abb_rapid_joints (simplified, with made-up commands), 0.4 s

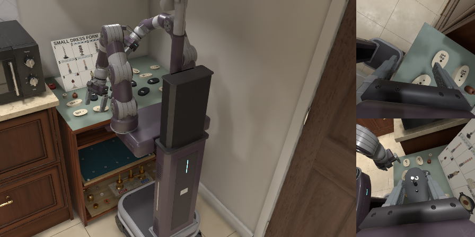R joints -2 18 9 91 -126 -70 -108, 475 -6 1055, 2 76 -65, 100 -5 -3, 57. L joints -8 14 7 130 -27 42 -40, 322 220 884, -11 32 -94, 94 34 0, 94. Torso joints 598. Base. Camera -1082 803 1884, 63 -52 -58, -59 -80 7
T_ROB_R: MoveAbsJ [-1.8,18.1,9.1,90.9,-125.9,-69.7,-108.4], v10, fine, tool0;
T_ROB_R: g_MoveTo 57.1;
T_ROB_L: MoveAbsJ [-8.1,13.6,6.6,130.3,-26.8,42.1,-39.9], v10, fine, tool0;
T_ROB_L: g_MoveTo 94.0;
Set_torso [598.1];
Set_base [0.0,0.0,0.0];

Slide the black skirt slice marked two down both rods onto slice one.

T_ROB_R: MoveAbsJ [-1.8,23.4,10.5,97.5,-121.0,-62.4,-120.5], v200, fine, tool0;
T_ROB_R: g_MoveTo 47.3;
T_ROB_L: MoveAbsJ [-8.1,11.9,10.0,128.6,-26.8,42.1,-39.8], v40, fine, tool0;
Set_torso [600.0];
Set_base [-0.2,0.0,0.0];
